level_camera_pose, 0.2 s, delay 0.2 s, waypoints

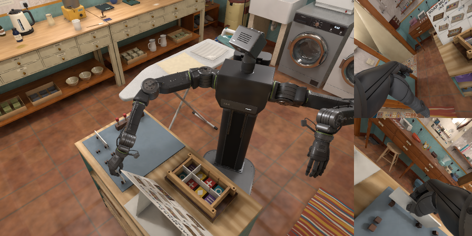R -321 1045 679, 0 100 0, -74 0 -67, 0, tips 13 32 104, 20 45 105, 6 45 105, -8 35 49, -18 35 44. L 518 819 566, 0 100 0, 38 0 93, 81, tips 13 10 103, 18 -89 104, 3 -90 105, -11 -90 102, -24 -88 86. Base. Camera 1936, -1 70 72, 100 2 0
R420761420500600500426500433000t500500500i500500500m500500500r500500500l500500500 L630705392500600500538500593081t500500500i500500500m500500500r500500500l500500500 B500500500

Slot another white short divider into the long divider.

R420760420500600500427500432000t501508497i499497499m499496498r500501499l501499501 B500500499
